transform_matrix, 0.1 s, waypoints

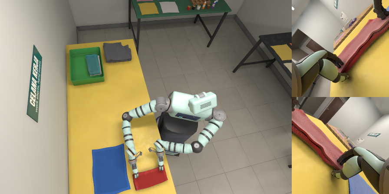R 609 -319 20, 31 14 -94, 86 38 34, 27, tips 13 20 105, 17 59 106, 4 59 105. L 516 -139 20, 32 13 -94, -87 -36 -34, 27, tips 13 -20 105, 17 -59 105, 3 -59 105. Base. Camera 761 -346 1532, -50 -2 -87, -19 98 9
right matrix: -0.401 0.861 0.312 0.609 0.916 0.376 0.140 -0.319 0.003 0.341 -0.940 0.020; gripper: 0.027; thumb: 0.013 0.020 0.105; index: 0.017 0.059 0.106; middle: 0.004 0.059 0.105
left matrix: 0.386 -0.867 0.316 0.516 -0.922 -0.362 0.134 -0.139 -0.001 -0.343 -0.939 0.020; gripper: 0.027; thumb: 0.013 -0.020 0.105; index: 0.017 -0.059 0.105; middle: 0.003 -0.059 0.105
base: 0.000 0.000 0.000

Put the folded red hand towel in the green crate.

right matrix: -0.401 0.861 0.312 0.609 0.916 0.376 0.139 -0.319 0.003 0.341 -0.940 0.020; thumb: 0.012 0.019 0.105; index: 0.017 0.060 0.106
left matrix: 0.386 -0.867 0.316 0.516 -0.922 -0.363 0.134 -0.139 -0.001 -0.343 -0.939 0.020; thumb: 0.013 -0.019 0.105; index: 0.017 -0.060 0.105
base: 0.000 0.001 0.000
